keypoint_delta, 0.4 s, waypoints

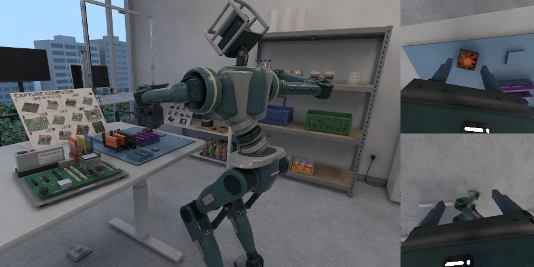R 475 245 1465, -1 100 0, 91 1 -40, 110. L -321 353 1387, 1 100 1, 60 0 -80, 66. Base. Camera 413, 1 28 96, 100 -3 0

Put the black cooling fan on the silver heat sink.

R500500500 L501532500 B500500500
